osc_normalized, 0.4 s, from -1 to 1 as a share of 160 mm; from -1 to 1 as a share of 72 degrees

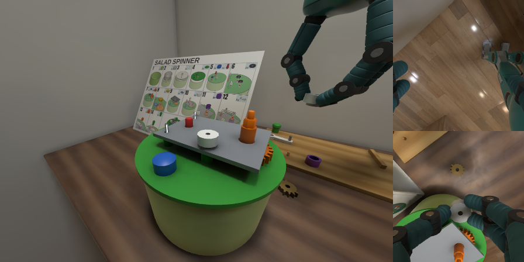R 337 -225 192, -1 1 -100, -99 -14 1, 14, tips 0 -16 145, 12 14 146, -12 16 146. L 233 419 302, 1 1 -100, -1 -100 -1, 112, tips 0 65 146, 12 -64 147, -12 -64 147. Base. Head -14 24. Camera 198 -23 216, 89 -22 -41, -24 -97 0

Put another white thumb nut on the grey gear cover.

[0.179, 0.547, 0.124, 0.001, 0.000, 0.416, 1.00, 0.000, 0.000, 0.000, 0.000, 0.000, 0.000, 0.000, 0.000, 0.000, 0.000, 0.000, 0.000, 0.000, 0.000, 0.000, -0.78, 0.000, 0.000, 0.000, 0.000, 0.000, 0.000, 0.000, 0.000, 0.000, 0.000, 0.000, 0.000, 0.000, 0.000]
